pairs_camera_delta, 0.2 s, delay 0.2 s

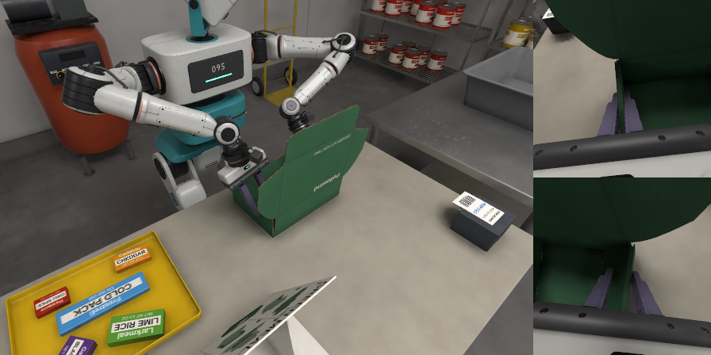R -12 83 916, 35 77 54, -75 57 -33, 38. L 198 -5 1068, 47 88 0, -77 41 -49, 9. Base. Camera 734, 1 -76 -65

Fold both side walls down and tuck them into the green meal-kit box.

R: position x=-5 y=+26 z=+16 rotation rx=-29.0 ry=+0.8 rz=+1.0 grip=-2 | L: position x=+0 y=+8 z=+8 rotation rx=+0.5 ry=-0.3 rz=+0.0 grip=-7 | base forward=+0 left=+0 turn_left=+0.0
